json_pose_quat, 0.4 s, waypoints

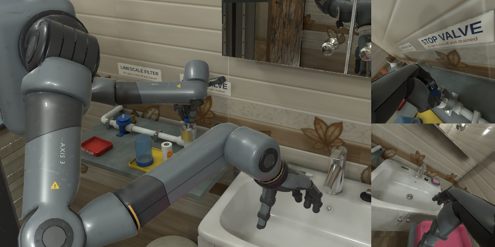R 390 -425 215, 0 1 -100, 100 0 0, 96, tips 17 -13 122, 29 106 123, 6 107 125, -18 107 121. L 569 184 127, 0 1 -100, -12 -99 -1, 17, tips 18 -29 123, 25 -63 125, 6 -62 124, -14 -43 56. Base. Camera -157 -917 819, 48 74 -48, 82 -56 -5
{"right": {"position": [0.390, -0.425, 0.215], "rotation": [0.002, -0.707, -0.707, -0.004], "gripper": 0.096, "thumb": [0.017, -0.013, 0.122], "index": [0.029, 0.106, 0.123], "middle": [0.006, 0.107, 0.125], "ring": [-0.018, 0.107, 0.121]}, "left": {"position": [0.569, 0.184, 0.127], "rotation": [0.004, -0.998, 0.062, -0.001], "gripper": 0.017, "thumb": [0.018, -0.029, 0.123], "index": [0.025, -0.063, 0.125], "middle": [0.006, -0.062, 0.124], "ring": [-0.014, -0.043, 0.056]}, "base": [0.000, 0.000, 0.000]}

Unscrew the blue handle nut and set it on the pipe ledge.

{"right": {"position": [0.389, -0.425, 0.216]}, "left": {"position": [0.568, 0.184, 0.128], "rotation": [0.004, -0.956, 0.294, 0.000], "gripper": 0.023, "thumb": [0.017, -0.026, 0.124], "index": [0.025, -0.067, 0.125], "middle": [0.006, -0.065, 0.124], "ring": [-0.013, -0.042, 0.057]}}
